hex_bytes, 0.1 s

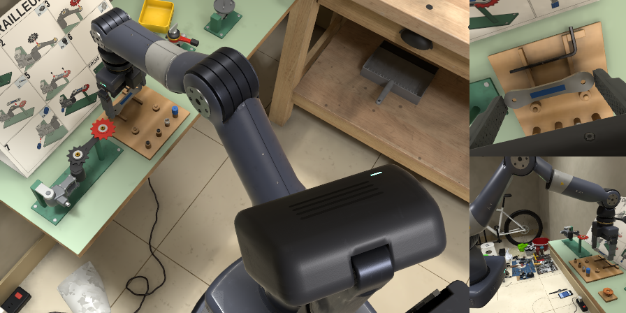R -190 1075 750, 0 100 -1, 55 1 84, 103. Base. Camera 1147, 5 87 49, 100 -6 0

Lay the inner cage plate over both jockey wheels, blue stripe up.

7F07846F88008008001D6800800800
